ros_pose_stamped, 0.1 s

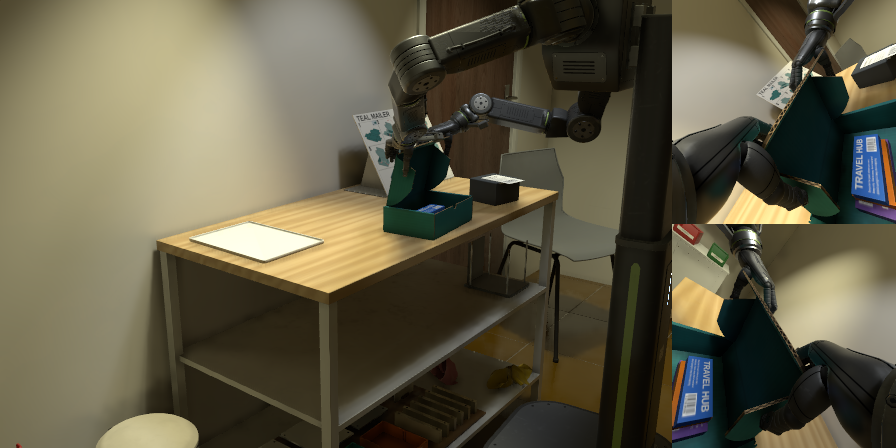R 513 -86 984, 21 26 -94, 62 71 33, 58, tips 12 3 104, 18 74 105, 3 74 105, -10 75 102, -23 76 91. L 507 91 985, 21 -26 -94, -65 69 -33, 58, tips 12 -4 105, 18 -74 106, 3 -74 106, -10 -75 102, -23 -76 91. Base. Camera -420 1663 1339, 57 -78 -27, -81 -59 -1
right_pose: {position: {x: 0.5133, y: -0.0861, z: 0.9841}, orientation: {x: 0.346, y: 0.923, z: 0.160, w: 0.054}}
right_gripper: {position: 0.0582}
right_thumb: {thumb_x: 0.0116, thumb_y: 0.0031, thumb_z: 0.1045}
right_index: {index_x: 0.0176, index_y: 0.0740, index_z: 0.1052}
right_middle: {middle_x: 0.0032, middle_y: 0.0738, middle_z: 0.1052}
right_ring: {ring_x: -0.0101, ring_y: 0.0747, ring_z: 0.1025}
right_little: {little_x: -0.0229, little_y: 0.0763, little_z: 0.0912}
left_pose: {position: {x: 0.5070, y: 0.0909, z: 0.9846}, orientation: {x: -0.361, y: 0.917, z: -0.160, w: 0.052}}
left_gripper: {position: 0.0580}
left_thumb: {thumb_x: 0.0117, thumb_y: -0.0036, thumb_z: 0.1046}
left_index: {index_x: 0.0177, index_y: -0.0744, index_z: 0.1055}
left_middle: {middle_x: 0.0034, middle_y: -0.0740, middle_z: 0.1055}
left_ring: {ring_x: -0.0102, ring_y: -0.0752, ring_z: 0.1020}
left_little: {little_x: -0.0234, little_y: -0.0761, little_z: 0.0912}
base: {forward: 0.0000, left: 0.0000, turn_left: 0.000}

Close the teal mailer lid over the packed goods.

right_pose: {position: {x: 0.4895, y: -0.0862, z: 0.9746}, orientation: {x: 0.328, y: 0.911, z: 0.200, w: 0.149}}
right_gripper: {position: 0.0568}
right_thumb: {thumb_x: 0.0136, thumb_y: 0.0047, thumb_z: 0.1045}
right_index: {index_x: 0.0176, index_y: 0.0739, index_z: 0.1046}
right_middle: {middle_x: 0.0032, middle_y: 0.0736, middle_z: 0.1052}
right_ring: {ring_x: -0.0102, ring_y: 0.0741, ring_z: 0.1025}
right_little: {little_x: -0.0229, little_y: 0.0762, little_z: 0.0917}
left_pose: {position: {x: 0.4842, y: 0.0909, z: 0.9749}, orientation: {x: -0.346, y: 0.905, z: -0.196, w: 0.149}}
left_gripper: {position: 0.0562}
left_thumb: {thumb_x: 0.0128, thumb_y: -0.0045, thumb_z: 0.1048}
left_index: {index_x: 0.0177, index_y: -0.0742, index_z: 0.1058}
left_middle: {middle_x: 0.0034, middle_y: -0.0738, middle_z: 0.1055}
left_ring: {ring_x: -0.0102, ring_y: -0.0750, ring_z: 0.1020}
left_little: {little_x: -0.0235, little_y: -0.0761, little_z: 0.0912}
base: {forward: 0.0000, left: 0.0001, turn_left: 0.000}
